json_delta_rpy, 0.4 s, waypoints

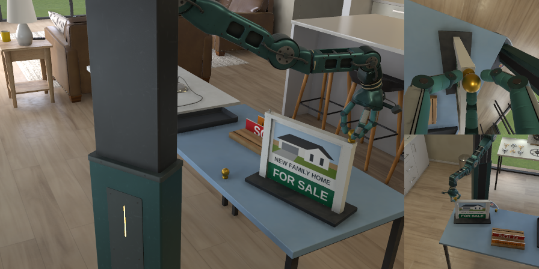R 408 -468 318, -20 19 -96, -68 68 28, 34, tips 0 -25 152, 22 13 152, -21 12 153. Base. Camera -979 -642 890, 81 42 -41, 47 -88 3

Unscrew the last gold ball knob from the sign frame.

{"arm": {"position": {"x": -0.2, "y": 0.9, "z": -0.5}, "rotation": {"roll": 0.0, "pitch": 0.0, "yaw": 8.4}, "grip": 0.08, "thumb": {"thumb_x": 0.0, "thumb_y": 14.6, "thumb_z": -5.8}, "index": {"index_x": -18.7, "index_y": -11.0, "index_z": -8.9}, "middle": {"middle_x": 19.1, "middle_y": -11.6, "middle_z": -9.6}}, "base": {"forward": -0.1, "left": 0.0, "turn_left": 0.0}}
